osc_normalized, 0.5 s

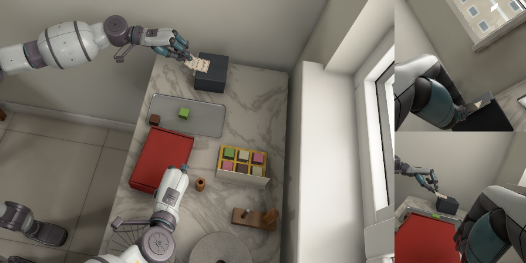R 643 328 905, -15 55 -82, 18 84 52, 0, tips 30 55 100, 26 61 154, 9 55 93. L 536 754 901, 76 13 -64, -63 -11 -77, 0, tips 22 -50 152, 25 -65 155, 9 -55 79. Base. Camera 766 40 1792, -10 45 -89, 95 31 5

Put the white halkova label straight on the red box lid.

[0.000, 0.000, 0.000, 0.000, 0.000, 0.000, 1.00, 0.000, 0.000, 0.000, 0.000, 0.000, 0.000, 0.000, 0.000, 0.000, -0.043, -0.206, 0.355, -0.016, 0.035, 0.005, 1.00, 0.000, 0.000, 0.000, 0.000, 0.000, 0.000, 0.000, 0.000, 0.000, 0.000, 0.000, 0.000]
